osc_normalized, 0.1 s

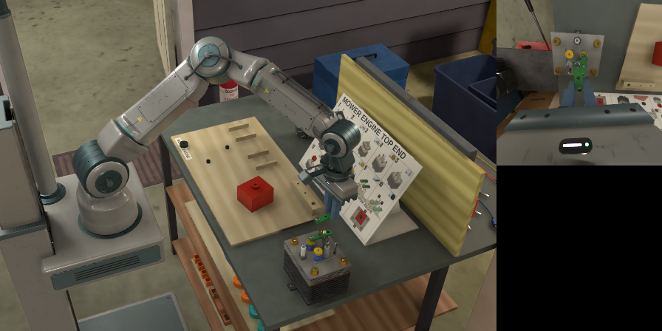R 562 -267 938, 0 0 -100, -16 99 0, 14. Base. Camera -26 -1170 1926, 29 73 -62, 93 -38 0

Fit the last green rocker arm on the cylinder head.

[-0.002, -0.036, -0.087, 0.002, 0.002, -0.027, 0.83, 0.000, 0.000, 0.000]
